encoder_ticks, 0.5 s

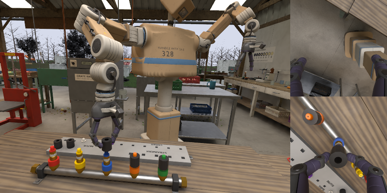R joints 96 54 -131 78 -55 10 -172, 385 -489 1004, 0 0 -100, 30 -95 0, 29, tips 0 -24 146, 0 22 147. L joints -16 144 19 126 -51 36 -114, 303 359 1261, 0 0 -100, 0 -100 0, 126, tips 0 75 146, 0 -74 147. Torso joints 701. Base. Camera 848 -580 1275, -87 44 -23, 44 90 4
3144,2667,558,2938,1421,2166,92,29,0,-24,146,0,22,147,1871,3682,2266,3480,1469,2458,754,126,0,75,146,0,-74,147,701,0,0,2048

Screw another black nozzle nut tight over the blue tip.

3102,2656,559,2914,1454,2163,90,14,0,-16,143,0,9,143,1870,3682,2266,3480,1469,2458,754,126,0,75,146,0,-74,147,701,0,0,2048
